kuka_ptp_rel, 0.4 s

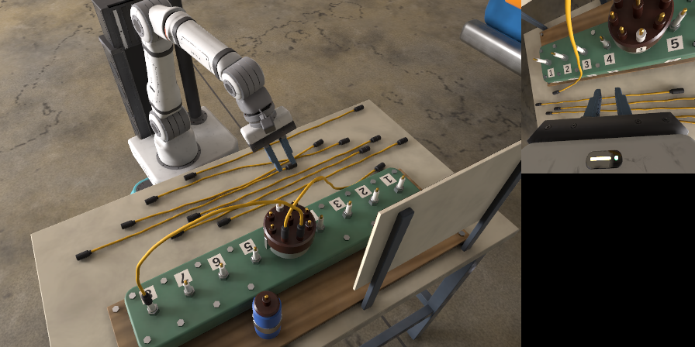R joints -5 5 88 9 61 16, 597 80 177, 42 18 -89, -17 -95 -27, 25. Torso joints 196. Base. Camera 1095 -310 867, -55 36 -76, 57 82 -3

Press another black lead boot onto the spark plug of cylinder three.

PTP_REL {A1 -8.71, A2 1.16, A3 -0.69, A4 -5.70, A5 5.01, A6 25.50}
